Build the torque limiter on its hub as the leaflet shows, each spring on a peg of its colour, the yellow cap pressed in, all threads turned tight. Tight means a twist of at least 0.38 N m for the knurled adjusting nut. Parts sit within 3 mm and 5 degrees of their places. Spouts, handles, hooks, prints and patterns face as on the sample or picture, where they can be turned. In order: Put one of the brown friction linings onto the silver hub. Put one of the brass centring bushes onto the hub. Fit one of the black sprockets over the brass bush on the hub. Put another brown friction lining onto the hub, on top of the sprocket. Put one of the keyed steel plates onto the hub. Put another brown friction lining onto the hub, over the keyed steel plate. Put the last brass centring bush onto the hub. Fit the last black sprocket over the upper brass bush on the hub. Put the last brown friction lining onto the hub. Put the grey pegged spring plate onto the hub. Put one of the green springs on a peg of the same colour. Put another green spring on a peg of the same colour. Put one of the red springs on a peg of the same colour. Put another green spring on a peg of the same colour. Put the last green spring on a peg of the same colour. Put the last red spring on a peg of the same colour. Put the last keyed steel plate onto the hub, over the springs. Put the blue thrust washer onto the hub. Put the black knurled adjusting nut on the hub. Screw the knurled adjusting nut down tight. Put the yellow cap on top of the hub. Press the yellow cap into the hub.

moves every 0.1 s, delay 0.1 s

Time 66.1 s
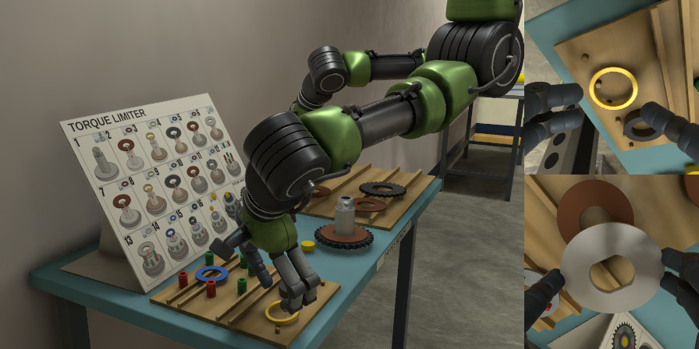C516 R526576522500600501554501416080t500451645i512548647m488548647e618510526 L506589402517598511445500584044t500532630i512470630m488470631e575511429

R520487425499465500500
R521488425499466500500
R520488426499466500500
R520489429499467500500
R518490434499469500500
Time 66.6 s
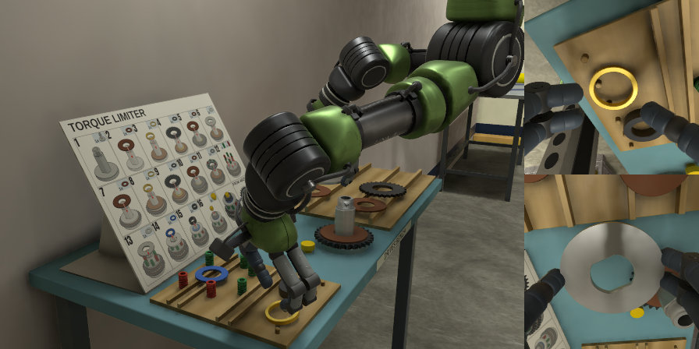C516 R534571488499600501590501456080t500451645i512548647m488548647e624511524 L506589402517598511445500584044t500532630i512470630m488470631e575511429

R516493442499473500500
R513497451499477500500
R510503465499482500500
R507508477499487500500
R505508488
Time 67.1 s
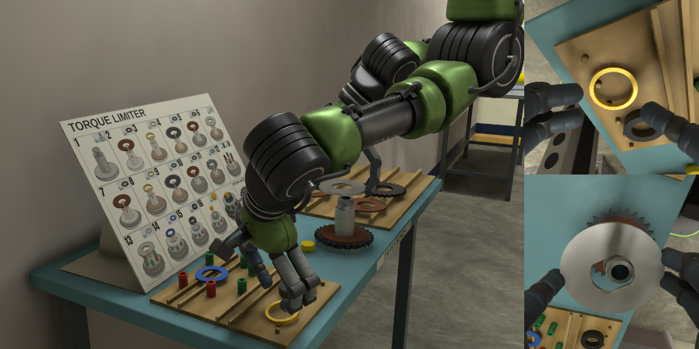C516 R538570470499600500599501485080t500451645i512548647m488548647e623510522 L506589402517598511445500584044t500532630i512470630m488470631e575511429

R502505495500496500500
R502501499
R501499500
R501499500499500500500
hold
hold
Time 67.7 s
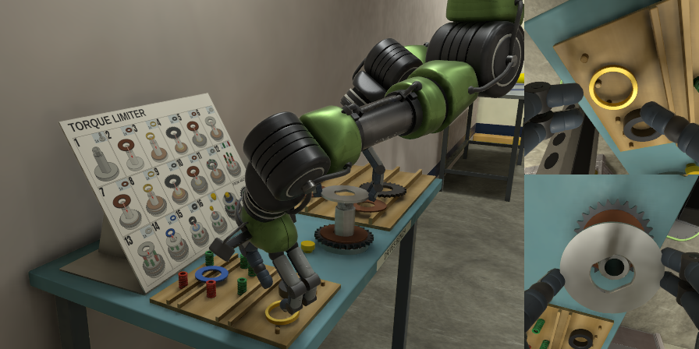C516 R538572468500600500600500490080t500451645i512548647m488548647e623510521 L506589402517598511445500584044t500532630i512470630m488470631e575511429

hold
R503502501
R504505502500499500500
R504510502
R503513502
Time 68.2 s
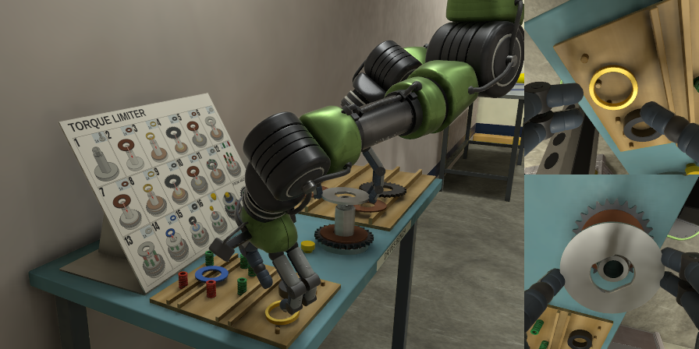C516 R539573468500600500600500490080t500451645i512548647m488548647e623510521 L506589402517598511445500584044t500532630i512470630m488470631e575511429

R502517501
R501519501
R501522500
R501524500
R501524500
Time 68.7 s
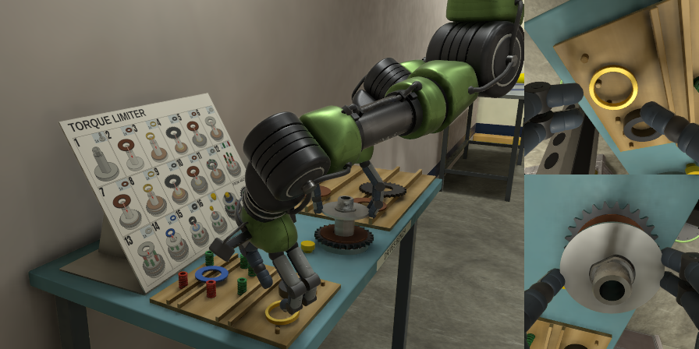C516 R539581468500600500600500491080t500451645i512548647m488548647e623510521 L506589402517598511445500584044t500532630i512470630m488470631e575511429

R501521500
R501517500
R502512501
R502507501
hold
